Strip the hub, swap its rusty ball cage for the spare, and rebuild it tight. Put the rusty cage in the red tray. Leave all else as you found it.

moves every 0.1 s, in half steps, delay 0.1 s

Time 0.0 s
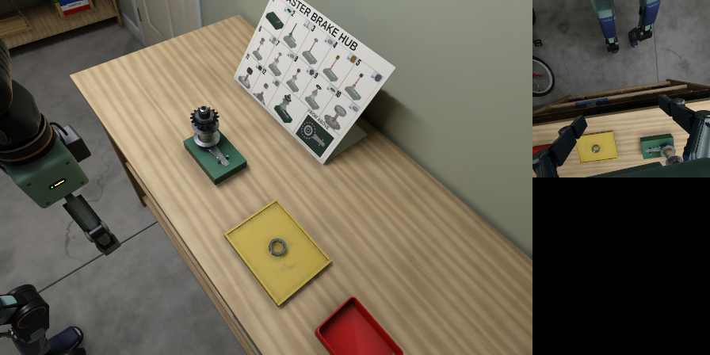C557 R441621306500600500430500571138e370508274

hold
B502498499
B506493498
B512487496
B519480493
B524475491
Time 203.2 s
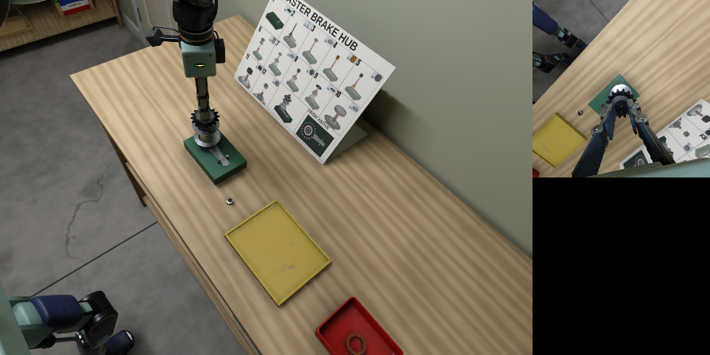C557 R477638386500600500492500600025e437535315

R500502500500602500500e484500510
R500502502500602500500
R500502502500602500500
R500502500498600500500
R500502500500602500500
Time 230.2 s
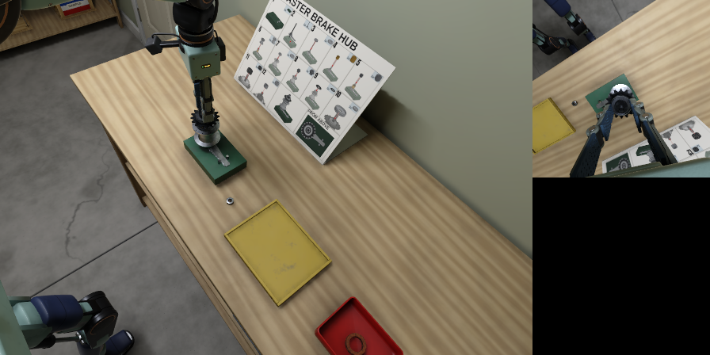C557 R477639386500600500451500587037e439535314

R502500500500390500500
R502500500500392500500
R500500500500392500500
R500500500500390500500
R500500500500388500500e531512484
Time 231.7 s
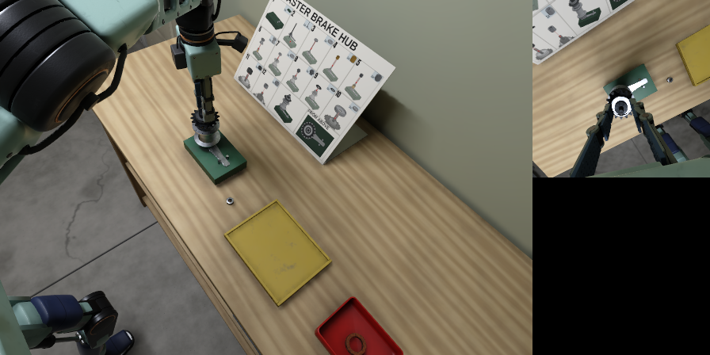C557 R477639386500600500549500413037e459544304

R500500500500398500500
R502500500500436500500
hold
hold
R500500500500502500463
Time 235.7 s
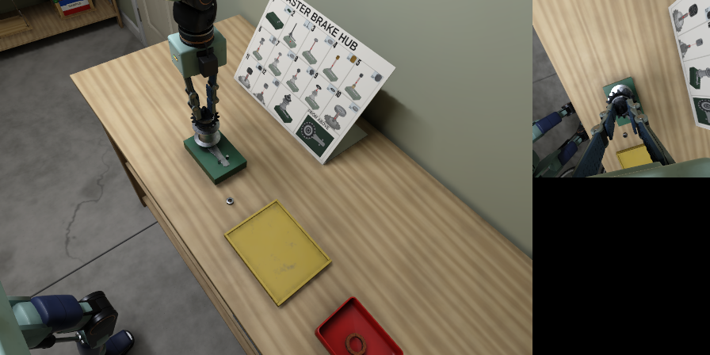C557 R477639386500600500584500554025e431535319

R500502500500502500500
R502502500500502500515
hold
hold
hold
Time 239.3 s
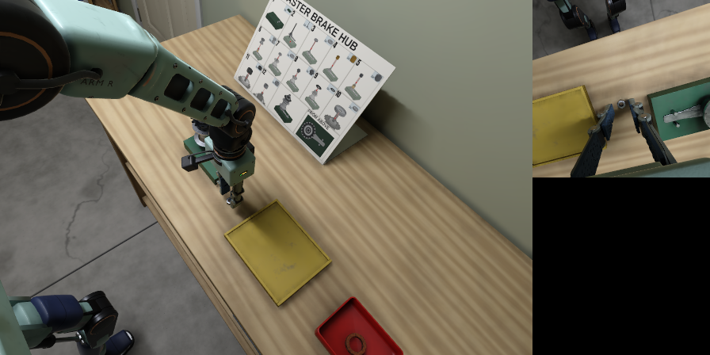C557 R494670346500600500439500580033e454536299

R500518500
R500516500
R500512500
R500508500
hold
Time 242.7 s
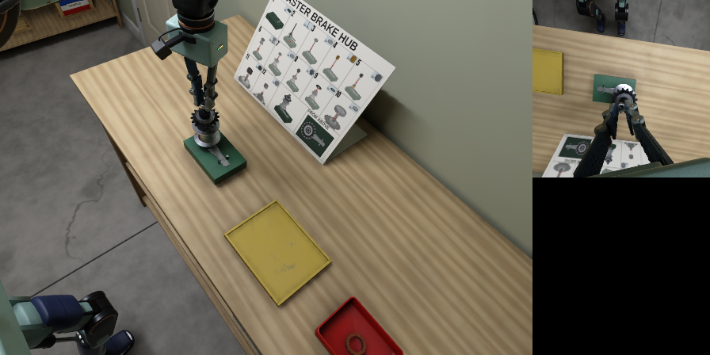C557 R477631385500600500412500547016e442533309

hold
R500500500
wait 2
R500506500
R500510502
R500516502
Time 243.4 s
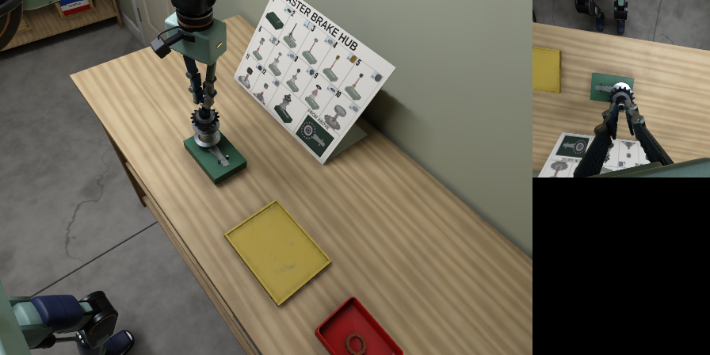C557 R477632386500600501412500547016e442534310

R500516500
R500512500
hold
hold
hold
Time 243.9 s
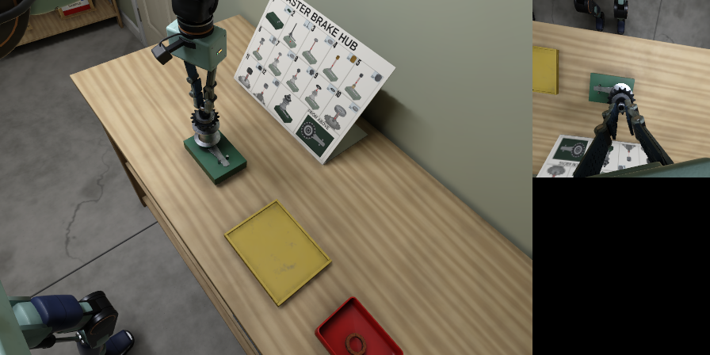C557 R477635386500600500412500547016e443535311

R500506500
R500512500500506500500
R500510500500542500500
R500502500500582500500
R502502500500600500500
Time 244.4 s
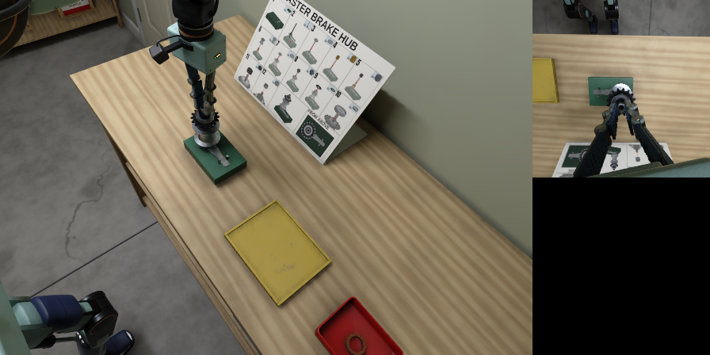C557 R477636386500600500424500566016e442535312

R502502501498600500500e485500512
R500502502498602500500
R500502500500604500500
R500502500500602500500
R500502500500600500500
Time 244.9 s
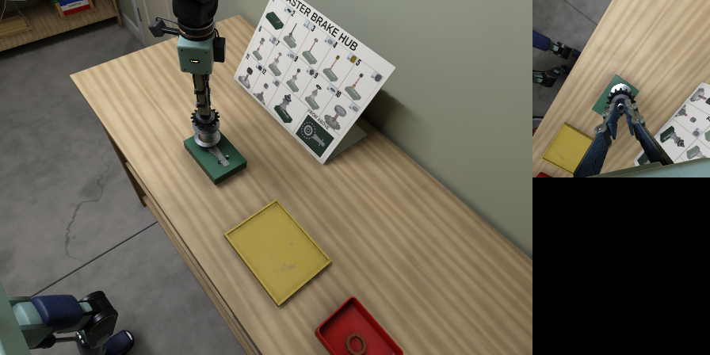C557 R477636386500600500512500599016e437534315

R500502500500602500500
R500502500500602500500
R500502500498602500500
R500502500498602500500
R500502500500604500500
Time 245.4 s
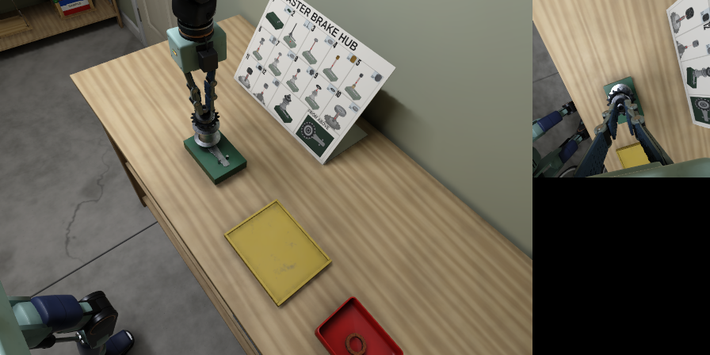C557 R477636386500600500588500547016e430534319

R500502500500604500500
R500502502498600500500
R500502502499596502500
R500502500500560500500
hold
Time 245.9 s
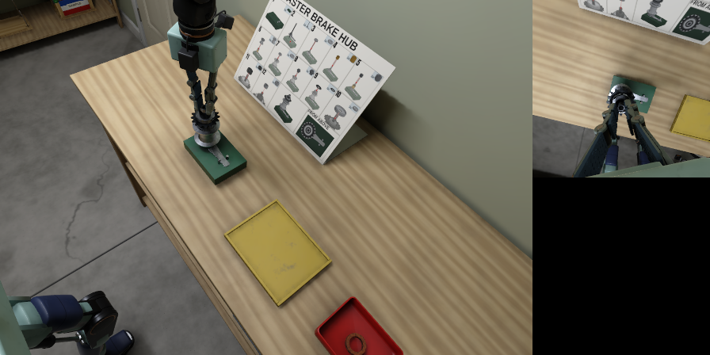C557 R477636386500600500591500458016e425535323

R500502500500502500500
hold
R500502502500500500510
hold
R500502500
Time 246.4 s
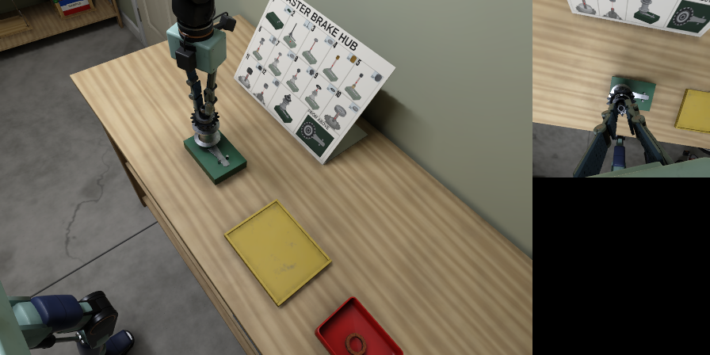C557 R477636386500600500589500455022e424535323

hold
R500500500500492500500
R500500500500454500500
R500500500500412500500
R500498500500392500500e528494481
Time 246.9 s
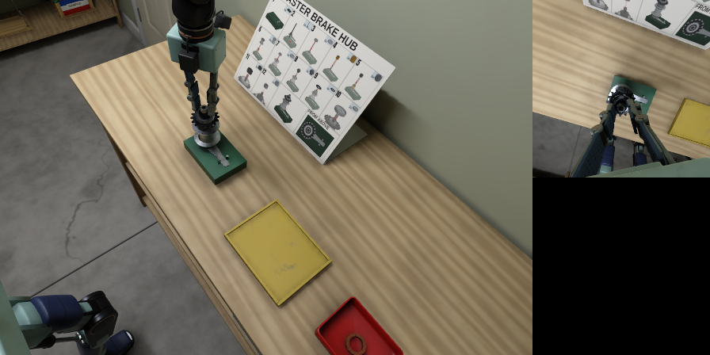C557 R477637386500600500598500478026e425535322

R502498500500390500500
R502500500500392500500
R498500500500390500500
R500500500502388500500
R500500500500390502500
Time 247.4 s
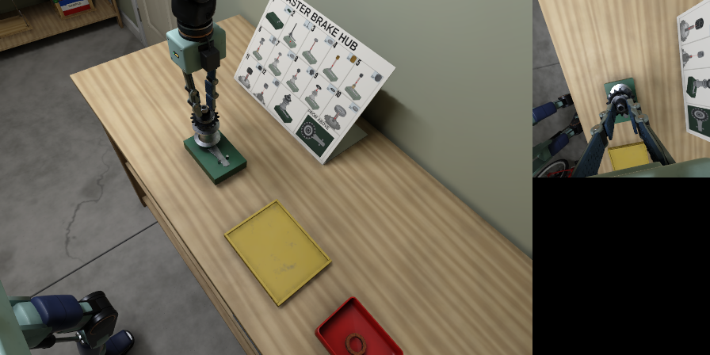C557 R477637386501600500568500573026e431534318

R500500500500390502500
R500500500500390500500
R500500500500392500500
R500500500500392500500
R500500500500392500500
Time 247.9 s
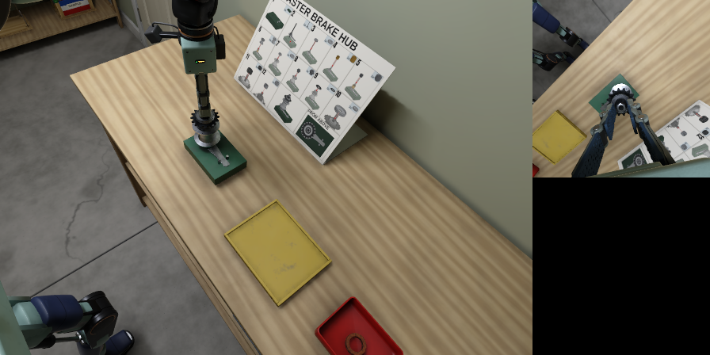C557 R477637386500600500470500595026e438534314

R500500500500390500500
R500500500500388500500
R502500500500390500500
R500500500500390500500e531508482
R500500500500388500500
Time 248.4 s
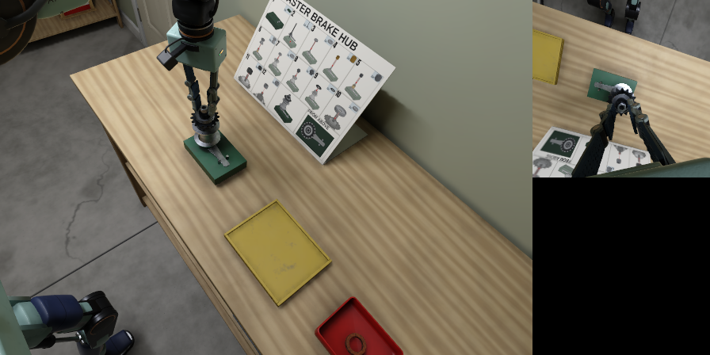C557 R477637386501600500402501522026e444535311

R500500500500392502500
R500500500500392500500
R500500500500392500500
R500500498500392500500
R502500500500390500500
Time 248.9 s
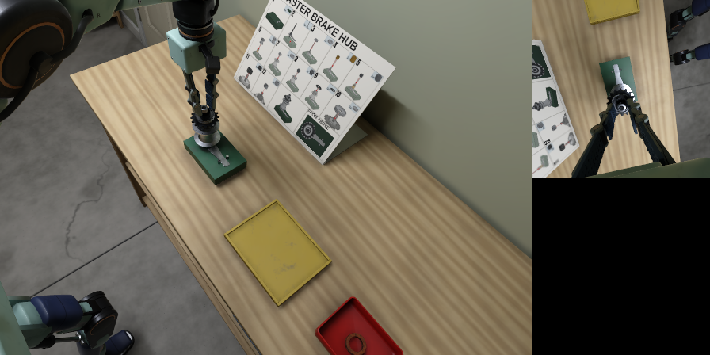C557 R477637386500600500432500426026e451538307

R500500500500392500500
R500500500500392500500
R502500500500392500500
R500500500500390500500
R500502500500390500500e528522487
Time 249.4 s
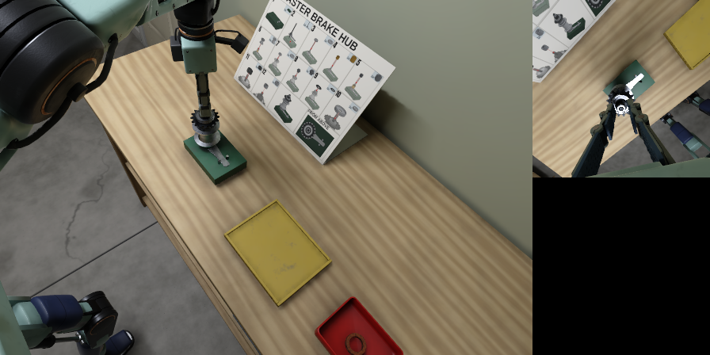C557 R477637386500600500529500404026e457542304

R500500500500388500500
R502500500500400500500
R500500500500436500500
R500500500500476500500
R500500500
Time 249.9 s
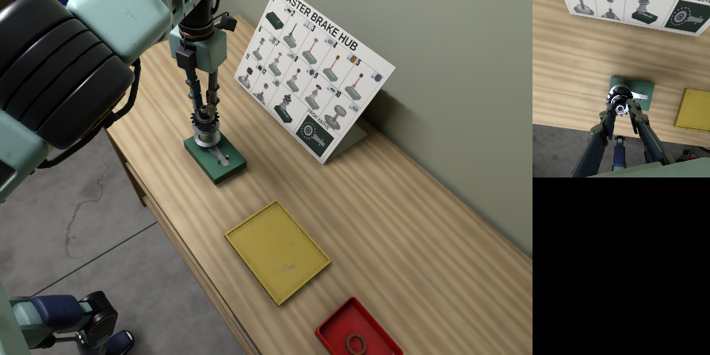C557 R477637386501600500590499455026e462547302

R500500500500502502474
hold
R500500500500500500500
hold
hold
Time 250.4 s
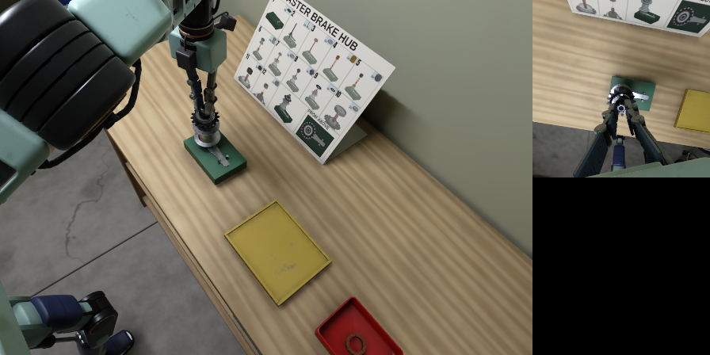C557 R477637387500600500590500456016e463547302

hold
R504500499500508500500
R502500500500548500500
R501500498500588498500
R501500498500606498500
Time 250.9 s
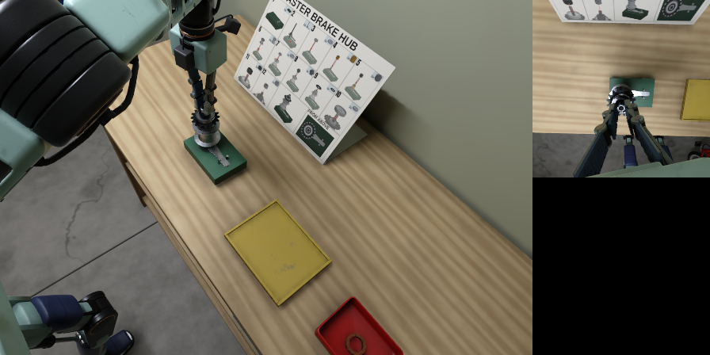C557 R477637387499600500576501435016e462546302

R502500500500610500500
R502500500498610500500
R502500500498612500500
R502500500500610500500e482488509
R500500500500608500500
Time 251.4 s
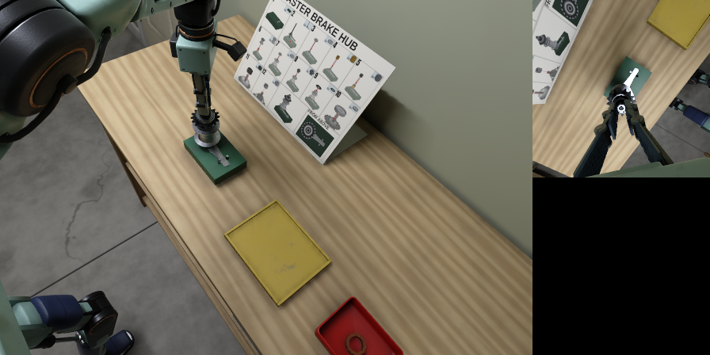C557 R477637386500600500483500402016e455541305

R500502500500610500500
R500502500500610500500
R500502500498612500500
R500502500498610500500
R500502500500610500500
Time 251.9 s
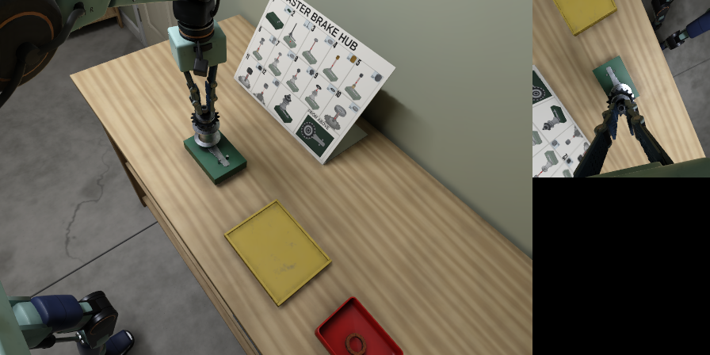C557 R477637386500600500406500467016e449537308

R500502500500610500500
R500502502500610500500
R500502502498608500500
R500502502500608500500
R500502500500610500500e484496508
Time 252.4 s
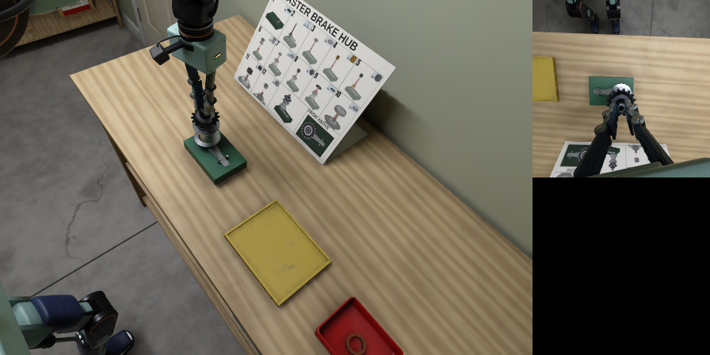C557 R477637386500600500424500565016e442535312

R500502500500610500500
R500502500500610502500
R502502500500610500500
R502502500500610500500
R502502500500610500500
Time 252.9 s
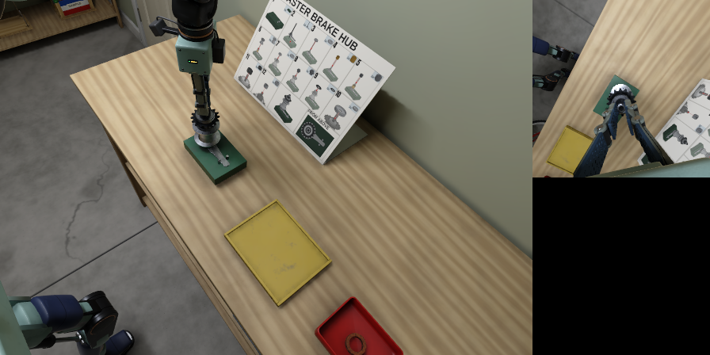C557 R477637386500600500518500598016e436534315

R500502500498610500500
R500502500498610500500
R500502500500608500500
R500502500498608500500
R500502500498608500500
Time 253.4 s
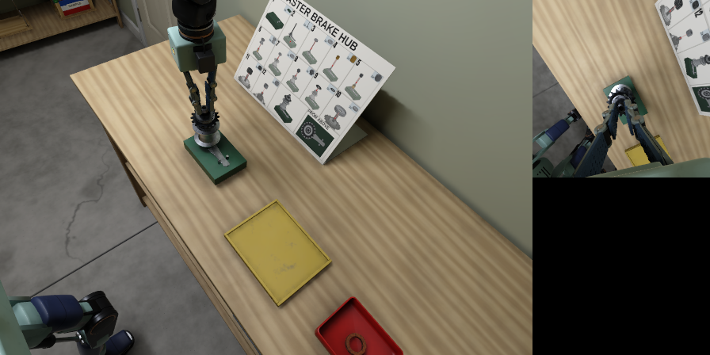C557 R477637386500600501594500534016e430534319

R500502500498610500500
R500504500498602500500
R500502500498562500500
R500502500500520500500
hold
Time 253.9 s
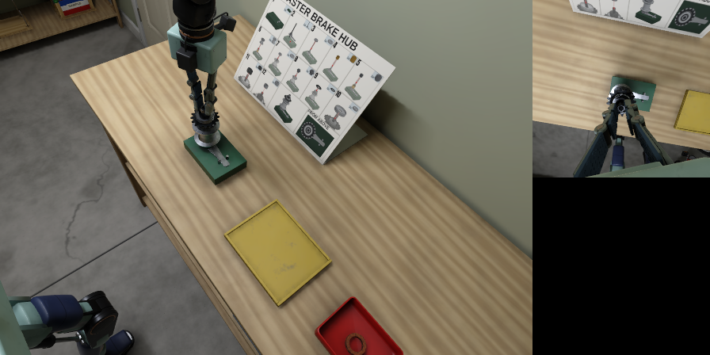C557 R477637386500600500590500456016e425536323

hold
R500502500500500500510
hold
hold
R500500502500498500500
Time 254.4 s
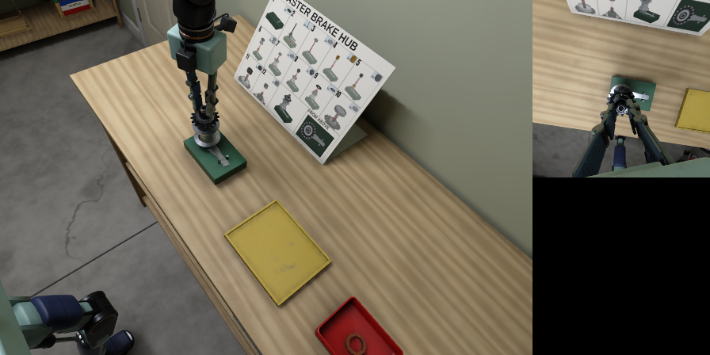C557 R477637386500600500589500455026e424535323

R500500500500490500500
R500500500500452500500
R500500500500412500500
R500498500500394500500
R500498500502390500500
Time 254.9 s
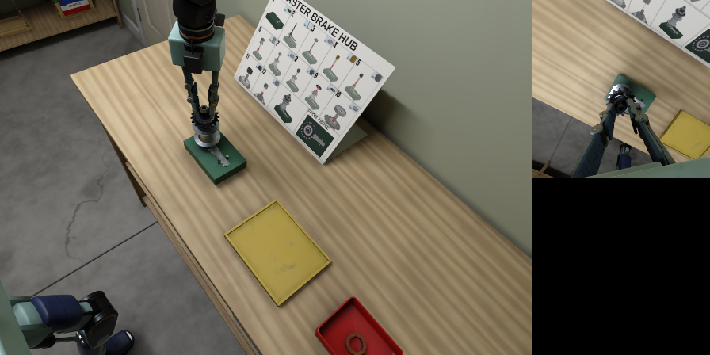C557 R477637386500600500600500499026e426535322

R500500500502390500500
R500500500500390500500
R500500500500390500500e529498482
R500500500500392500500
R502500500500392500500
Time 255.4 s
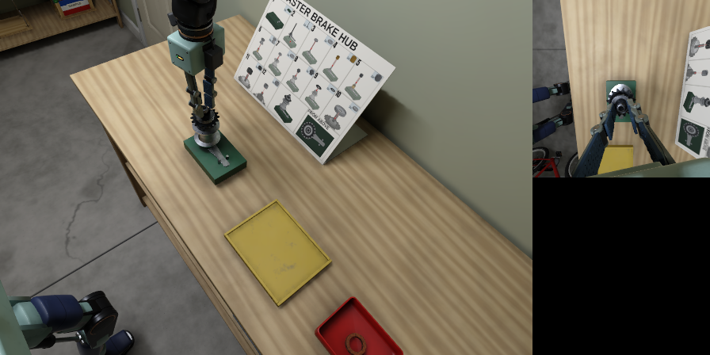C557 R477637386500600500551500586026e433534317

R500500500500392500500
R500500500500390500500
R500500500500388502500
R500500500500392502500
R502500500502392500500
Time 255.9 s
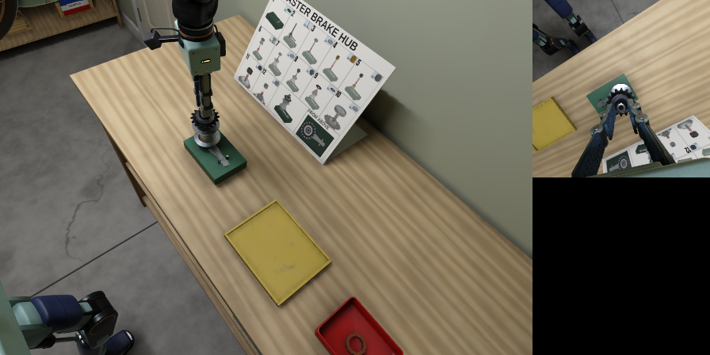C557 R477637386500600500450500587026e439535314

R500500500502392500500
R500500500500390500500
R500500500500390500500
R500500500500390500500e529510484
R500500500500392500500
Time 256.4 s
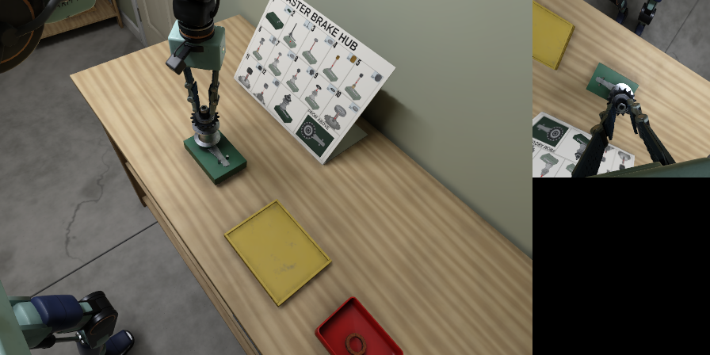C557 R477637386500600500400500501026e445536310

R502500500500390500500
R500500500500390500500
R500500500500392500500
R502500500502392500500
R500500500502390500500
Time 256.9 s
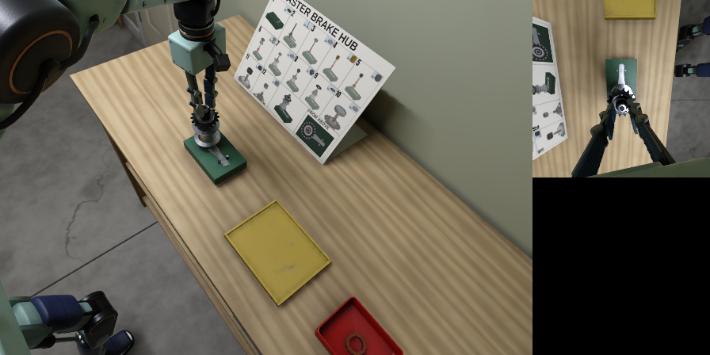C557 R477637387500600500449500414026e452539307

R500502500500390500500
R500500500500390500500
R500500500500392500500e526520487
R500500498500390500500
R502500500500390500500
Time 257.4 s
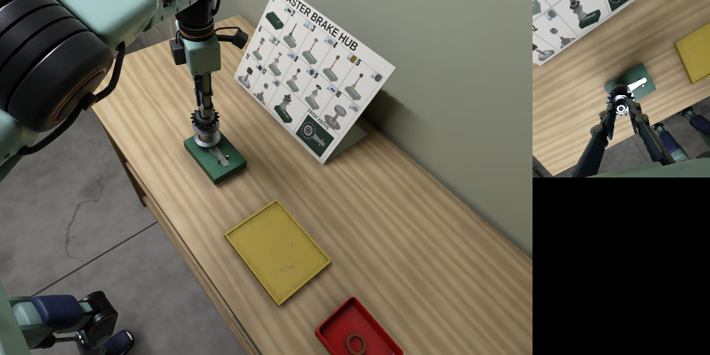C557 R477637386500600500549500413026e459543303

R500500500500400500500
R500500500502436500500
R500500500502476500500
hold
R500500500500502500474
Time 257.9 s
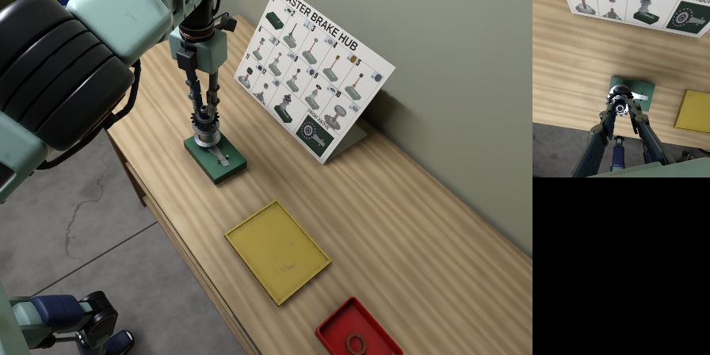C557 R477637386500600500590500456026e463546301

hold
hold
hold
hold
hold
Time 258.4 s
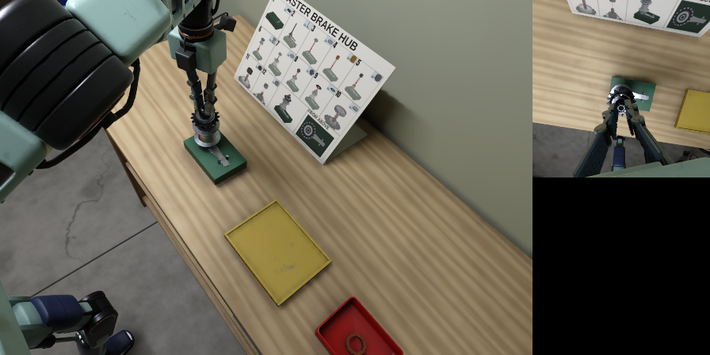C557 R477637387500600501589500455016e462546301

R502500500498508500500
R502500500498546500500
R502500500500588500500
R501500498500606500500
R501500498500610500500e482484509
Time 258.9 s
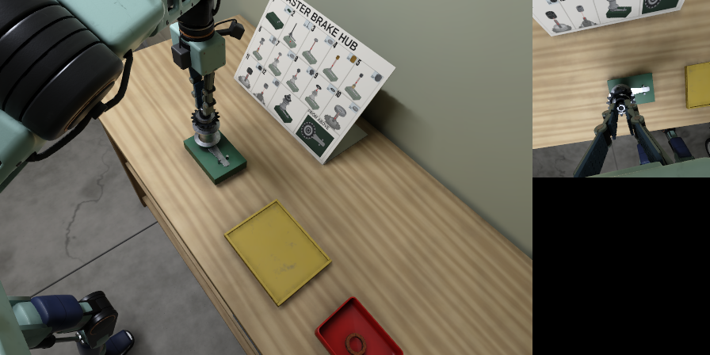C557 R477637387500600500561501421016e460545303

R502500500498608500500
R502500500498610500500
R500502500500612500500
R500502498500608500500
R500502500500610500500
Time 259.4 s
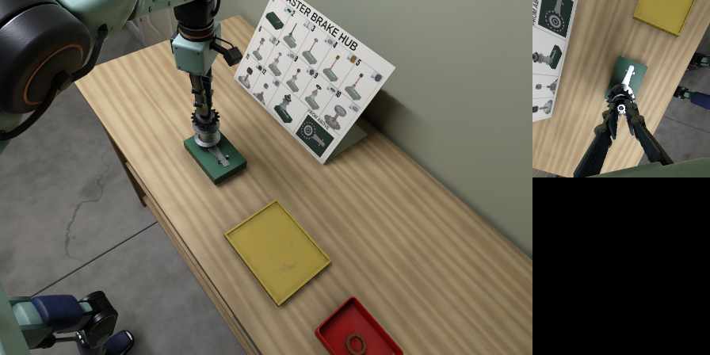C557 R477637386500600501463500407016e454540305

R502502500498612500500
R500502500498610500500
R500502500498608500500e482492511
R500502500500610500500
R500502500500610500500
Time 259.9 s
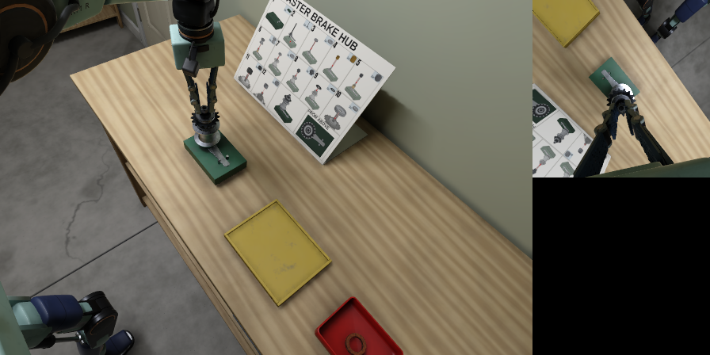C557 R477637386500600500401500486016e448537309

R500502500500612500500
R500502500500610500500
R500502500500610502500
R500502502500610502500
R502502501498608500500
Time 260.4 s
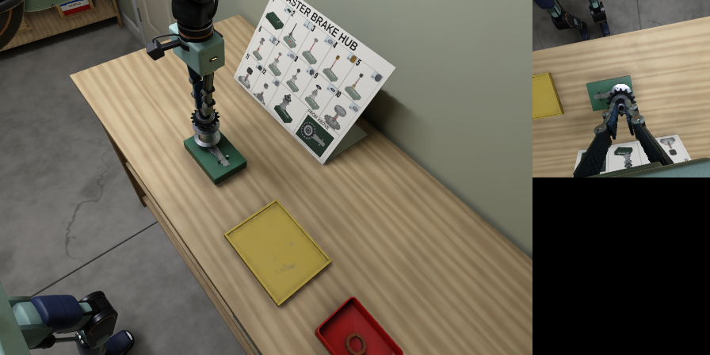C557 R477637386500600501439500579016e441534312

R500502500498608500500
R500502500500608500500
R500502500500610500500
R500502500500610500500
R500502500498610500500
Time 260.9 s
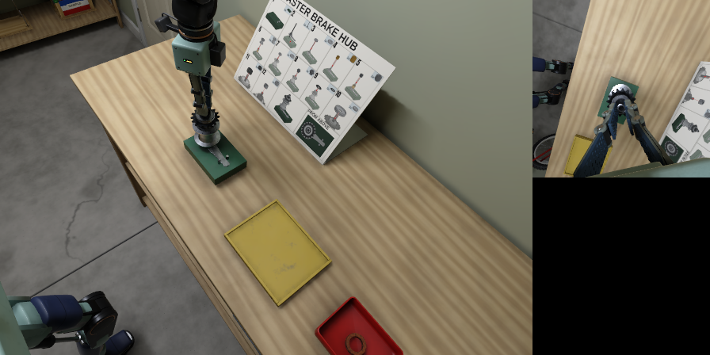C557 R477637386500600500537500593016e435534316

R500502500498612500500
R500502500500610500500e484502510
R500502500500610500500
R500502500498610500500
R500502500498612500500
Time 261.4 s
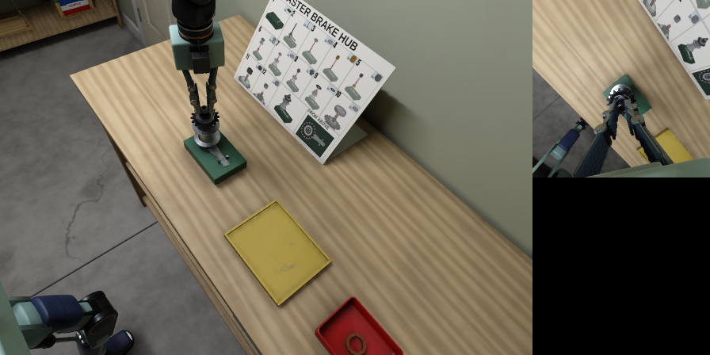C557 R477637386500600500599500514016e429534320

R500504500500602500500
R500502500500564500500
R500502502498522500500
hold
hold
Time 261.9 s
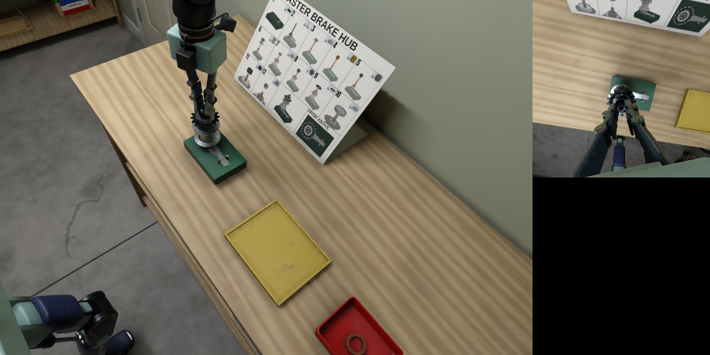C557 R477637386500600500589500455016e425535323

R500502500500498500510
hold
R500502500500500500500
hold
R500500500500492500500
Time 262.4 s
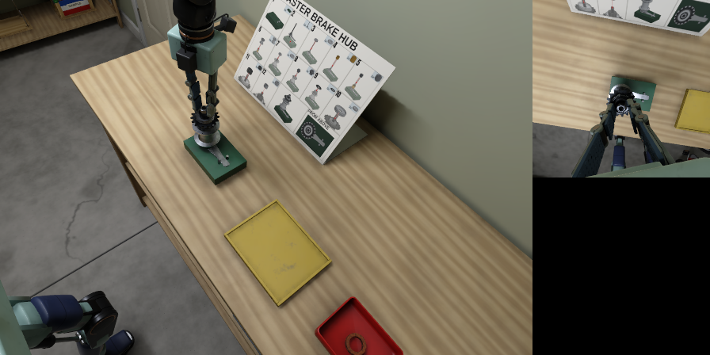C557 R477637386500600500589500455026e425536323

R500500500500454500500
R500500500502412500500
R502498500502394500500
R500498500500392500500
R500500500500388500500
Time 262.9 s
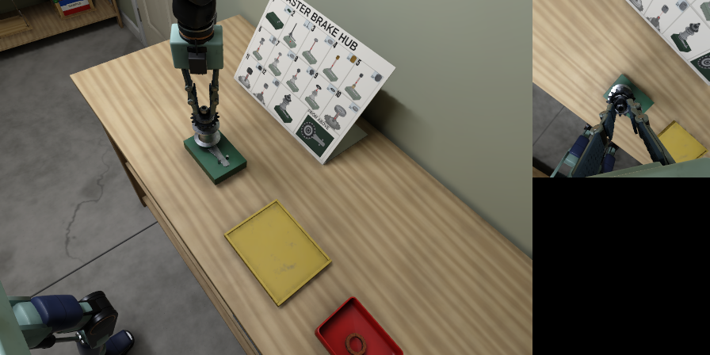C557 R477637386500600500598500519026e428535321

R500500500500388500500
R502500500500392500500
R500500500502390500500
R500500500502390500500
R500500500500388500500
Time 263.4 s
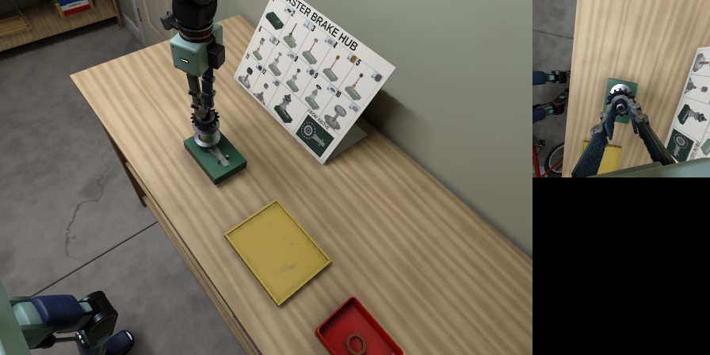C557 R477637386500600500532500595026e434534317

R500500500500392500500
R500500500500392500500e529504482
R500500500500392500500
R502500500500390500500
R500500500500390500500
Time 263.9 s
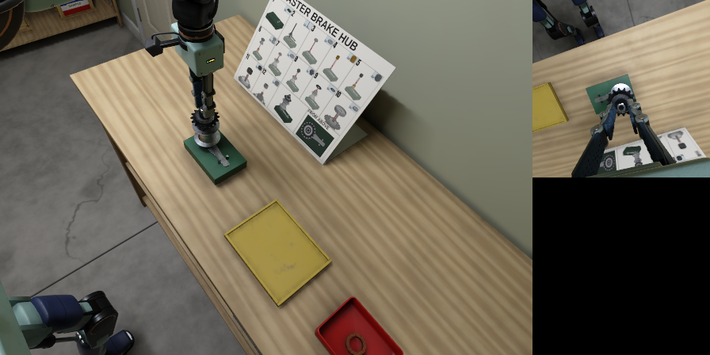C557 R477637386500600500434500575026e441535313

R500500500500390500500
R500500500500390500500
R500500500500390500500
R500500500500390500500
R500500500500390500500
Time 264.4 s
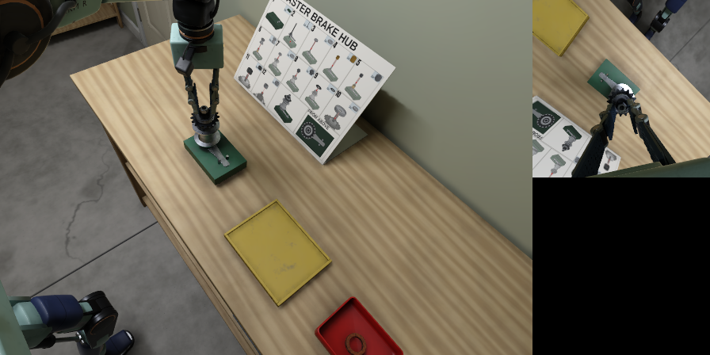C557 R477637386500600500402500481026e447537309

R502500500500390500500
R500500500500390500500
R500500500500390500500e529516484
R500500500500390500500
R502502500500392500500
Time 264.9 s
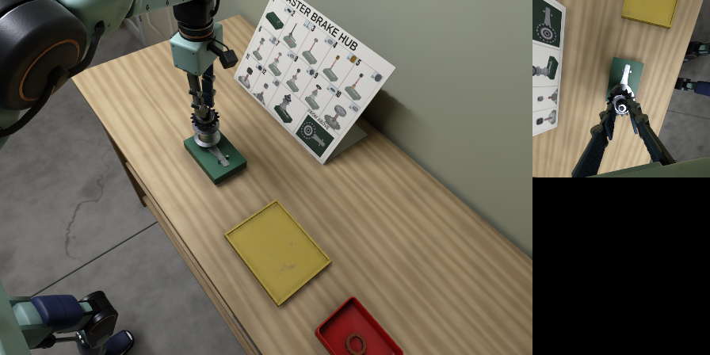C557 R477637386500600500468500405026e454540306

R500500500500392500500
R500500500500388500500
R500500500500390500500
R500500500500392500500
R500500500500398500500
